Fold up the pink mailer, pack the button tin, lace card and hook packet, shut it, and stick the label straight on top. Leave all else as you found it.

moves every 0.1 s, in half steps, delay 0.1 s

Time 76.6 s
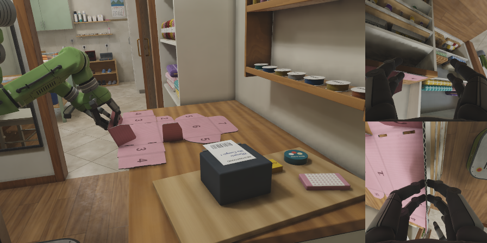C519 R433575478532593520408535483000t518494645i518506646m482506646r482494647e354539421 L408583527553575540440500580098t518557647i518443647m482443647r482557647e300550517

hold
hold
L518490505
L538482510500502500500
L548478510498506504500
L544480508494510510500
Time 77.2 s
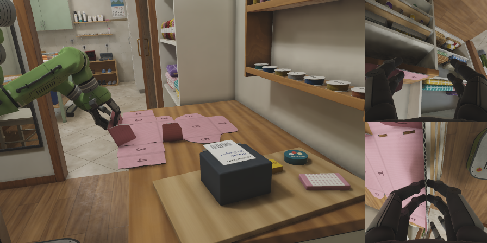C519 R433575478532593520408535483000t518494645i518506646m482506646r482494647e354539421 L413581528553575539441500581098t518557647i518443647m482443647r482557647e307552514

L540480508491516514500
L538480506489520517500
L536480504487522521500m500499500
L536482502487524523500m500499499
L540482500491526522500m500498499
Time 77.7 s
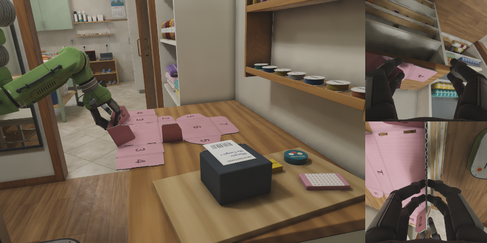C519 R433575478532593520408535484000t518494645i518506647m482506646r482494647e355539421 L423577530546586523455500589098t518557647i518443647m482444647r482557647e326554511

L538482498493526518500
L524488497496516510500
L508494496498506504500
L498498498m500498500
hold
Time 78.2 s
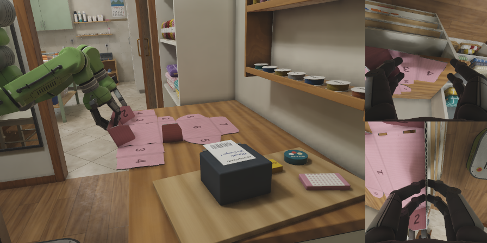C519 R433575478532593520408535484000t518494645i518506647m482506646r482494647e354539420 L430574529539591513469500595098t518557647i518443647m482443646r482557647e337552512

L500498498500500500500m500498500
L520494493500510502500
L543486486500520504500
L553484479498520508500
L552484471497516512500
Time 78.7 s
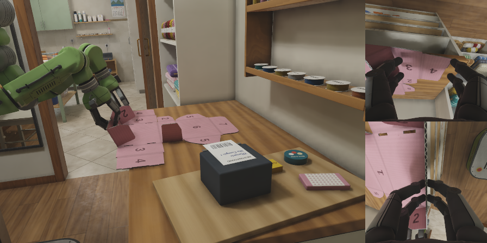C519 R433575478532593520408535483000t518494645i518506647m482506646r482494647e354539421 L435573527538592509477500597098t518557647i518443647m482442647r482557647e346551513

Rt499524485i501462473m501464474r501538473 L538488460497510514500
L525492449497504514500m500501500
L507500442497500512500i500498499m500501500
L493504444498500508500
L482508455498500504500i500497499
